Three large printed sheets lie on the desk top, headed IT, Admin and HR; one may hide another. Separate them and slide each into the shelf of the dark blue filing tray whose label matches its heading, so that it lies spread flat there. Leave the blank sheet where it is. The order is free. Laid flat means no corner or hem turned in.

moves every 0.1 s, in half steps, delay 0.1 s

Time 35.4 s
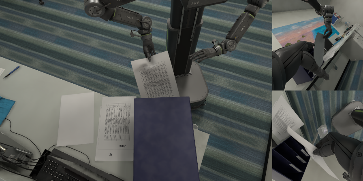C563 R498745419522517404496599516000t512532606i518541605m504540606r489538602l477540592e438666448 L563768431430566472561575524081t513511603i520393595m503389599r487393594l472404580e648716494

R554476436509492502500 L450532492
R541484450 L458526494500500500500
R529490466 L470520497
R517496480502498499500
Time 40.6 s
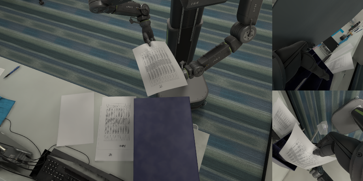C563 R497744445527500404500600500000t512532606i518541605m504540606r489538602l477540592e439673460 L511757388430565472561576525081t513511603i519393595m503389599r488393594l472404580e617718436

R485500477500502500500 L483502478500502500500
R475500466 L471504465
R471500459500504500500 L465504458500504500500
R472500456500504500500 L463504455500504500500
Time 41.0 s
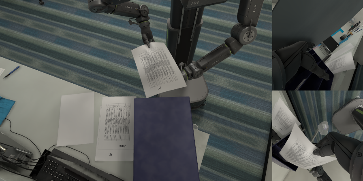C563 R495744442526500404500600500000t512532606i518541605m504540606r489538602l477540592e439671459 L509757386430565472561576524081t513511603i519393595m503389599r488393594l472404580e614715432

R479500456500506500500 L464504457500504500500
R491500457500508500500 L474502462495506497500
R504498459500510500500 L484496469488510493500
R517498459500512500500 L497494476482516489500
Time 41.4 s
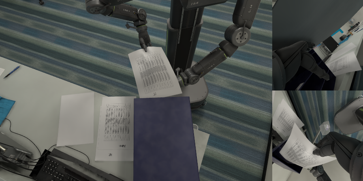C563 R491744435524500403500600500000t512532606i518541605m504540606r489538602l477540592e438668455 L503758379429565474561576522081t513511603i519393595m503389599r488393594l472404580e603710427

R525498459500512500500 L502492479478518488500
R529498458500514500500 L504492480477518486500
R530498460500514500500 L502492480477518486500
R524500470 L502494487482514489500e484470474
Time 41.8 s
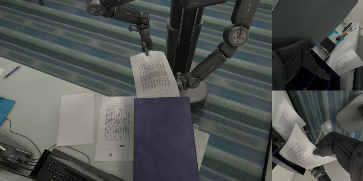C563 R494744427516500401500600500000t512532606i518541605m504540606r489538602l477540592e439671455 L502758374431567473568573507081t513511603i519393595m503389599r488393594l472404580e599704421

L502494493
L503496497495504497500
R504498499
hold
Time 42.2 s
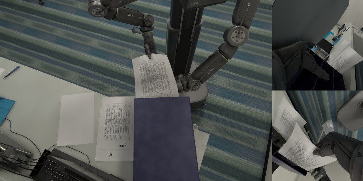C563 R497744424513500401500600500000t512532606i518541605m504540606r489538602l477540592e439673455 L503757372432568472571571499081t513511603i519393595m503389599r488393594l472404580e598702419

hold
hold
hold
L501498504
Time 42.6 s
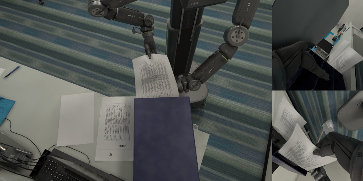C563 R497744424513500401500600500000t512532606i518541605m504540606r489538602l477540592e439673455 L503757372432568472571571499081t513511603i519393595m503389599r488393594l472404580e598702419

L502498506
hold
hold
L501498504
hold
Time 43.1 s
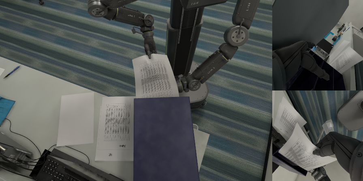C563 R497744424513500401500600500000t512532606i518541605m504540606r489538602l477540592e439673455 L503757373432568472571571499081t513511603i519393595m503389599r488393594l472404580e598702419

hold
R503498491498502501500 L514508511
R508498479 L529518519e529522512
R511496467500504500500 L539526526e541530519
R512496465500504500500 L546528528e547534524
R514496462500504500500 L554528534501498502500e557534524
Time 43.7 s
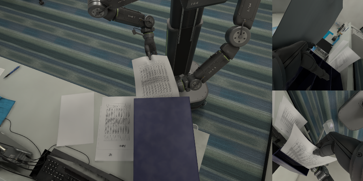C563 R497744421512500401500600500000t512532606i518541605m504540606r489538602l477540592e439674455 L505760375432568472571570499081t513511603i519393595m503389599r488393594l472404580e602704420

R512496463500504500500 L566526539502494501500
R512496463 L586522549507488504500
R513496461500504500500 L603516559512484505500
R516498456500504500500 L618512565514478506500
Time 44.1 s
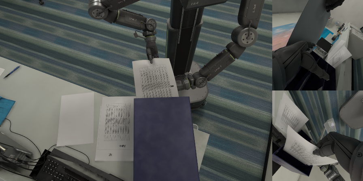C563 R499743414510500400500600500000t512532606i518541605m504540606r489538602l477540592e440675453 L517764381433568471570571503081t513511603i519393595m503389599r488393594l472404580e618712427

R517500447500506500500 L625510567516476506500
R519502440 L627510568517476507500
R520504434500506500500 L628510570517476507500
R521504431 L628510570517476507500
